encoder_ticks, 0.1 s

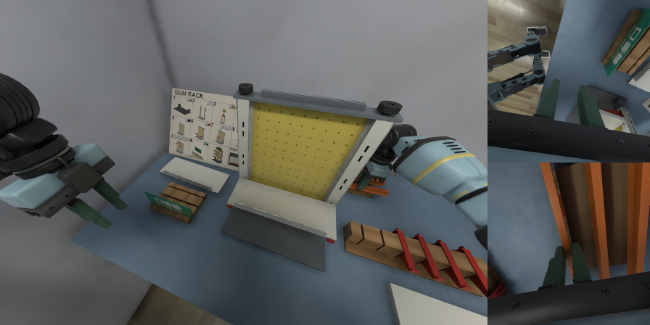R joints 95 45 -57 60 69 -96 -61, 604 -438 43, -7 3 -100, 95 -32 -7, 11. L joints 109 64 -56 128 -70 102 -35, 378 251 242, -8 -21 -97, 97 -22 -3, 28. Torso joints 338. Base. Head 0 43. Camera 219 0 523, 73 0 -69, 0 -100 0
3131,2557,1401,2736,2837,959,1348,11,3288,2774,1412,3504,1247,3207,1645,28,338,0,0,2048,2047,2542

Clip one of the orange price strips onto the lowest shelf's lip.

3130,2557,1401,2736,2837,958,1348,0,3288,2774,1412,3504,1247,3207,1645,28,338,0,0,2048,2047,2543
